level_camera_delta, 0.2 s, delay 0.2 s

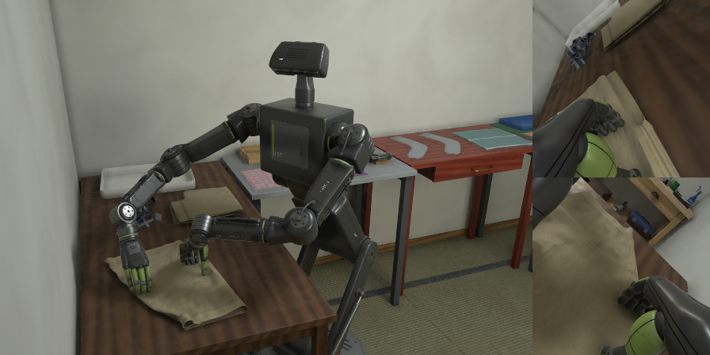R -397 879 1330, 1 100 -1, 46 -1 -89, 63, tips 15 8 124, 21 86 125, 4 86 125, -13 86 122, -28 89 109. L -232 878 1424, 1 100 1, 47 1 -88, 63, tips 15 -8 124, 21 -86 125, 4 -86 125, -13 -87 122, -28 -89 109. Base. Camera 899, 0 37 93, 100 1 0

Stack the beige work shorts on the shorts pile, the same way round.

R500505500500500500499t500500500i500500500m500500500l500499500 L500505499500500500501t500500500i500501500m500500500r500500500l500499500 B500500500
